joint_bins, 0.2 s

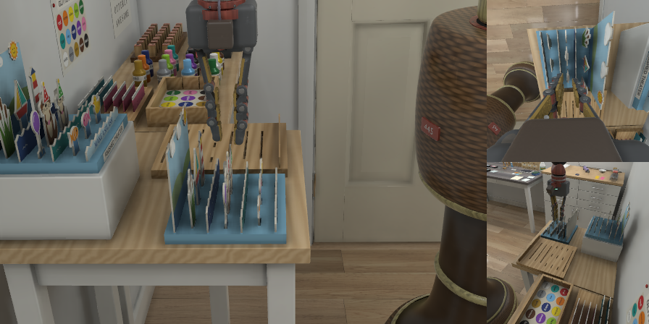R joints -13 25 28 85 0 42 -58, 625 139 923, 0 0 -100, 95 -32 0, 19. Torso joints 250. Camera 808 943 1261, -22 -87 -43, -96 26 -4

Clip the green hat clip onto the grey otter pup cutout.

126 118 123 131 129 141 129 114 128
